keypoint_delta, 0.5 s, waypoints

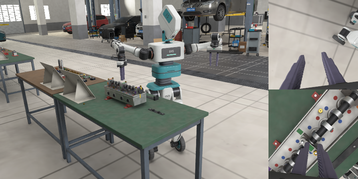R -132 556 2080, -1 100 0, 29 0 96, 21. L 717 491 2185, 0 100 0, -91 0 42, 44. Base. Camera 763, -1 30 95, 100 5 0

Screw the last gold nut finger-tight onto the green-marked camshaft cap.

R372501466463497508479496520 L500500500 B500500500
